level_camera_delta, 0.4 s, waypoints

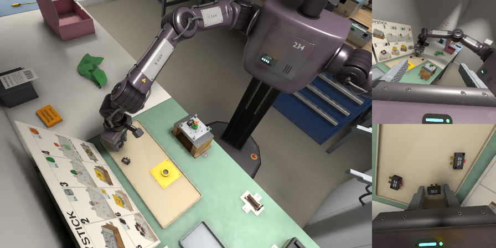R -138 738 427, 0 100 0, -39 0 -92, 40. L 484 413 267, -92 7 39, 35 -28 89, 110. Base. Camera 756, 12 80 59, 99 -15 0

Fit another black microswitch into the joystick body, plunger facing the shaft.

R501502500500500500481 L500500500500500500500 B500500500
